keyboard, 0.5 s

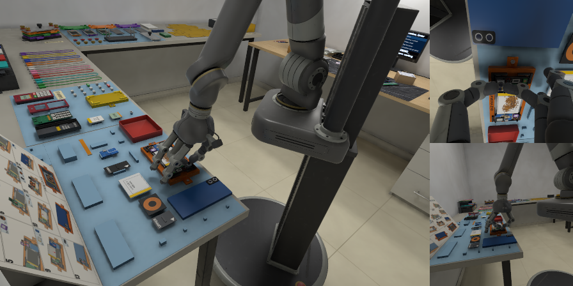R -31 500 618, -13 99 2, -78 -9 -62, 7, tips 0 -17 158, 30 95 176, 0 13 160, -30 95 176. Base. Camera 534, 6 56 83, 99 -10 0

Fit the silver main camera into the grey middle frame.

> f7 w1 x7
